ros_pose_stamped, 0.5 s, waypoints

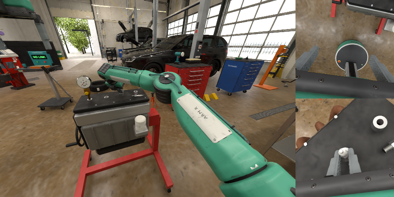R 846 -52 38, 48 -32 -82, -56 -83 0, 16. L 615 236 336, 0 0 -100, 0 -100 0, 110. Camera 143 -28 336, 84 -28 -47, -32 -95 0
right_pose: {position: {x: 0.8462, y: -0.0525, z: 0.0381}, orientation: {x: 0.912, y: -0.279, z: 0.288, w: 0.089}}
right_gripper: {position: 0.0155}
left_pose: {position: {x: 0.6149, y: 0.2360, z: 0.3359}, orientation: {x: 1.000, y: 0.000, z: -0.001, w: 0.000}}
left_gripper: {position: 0.1100}

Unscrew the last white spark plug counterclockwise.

right_pose: {position: {x: 0.8418, y: -0.0568, z: 0.0399}, orientation: {x: 0.952, y: 0.079, z: 0.296, w: -0.025}}
right_gripper: {position: 0.0000}
left_pose: {position: {x: 0.6145, y: 0.2363, z: 0.3362}, orientation: {x: 1.000, y: 0.000, z: -0.001, w: -0.001}}
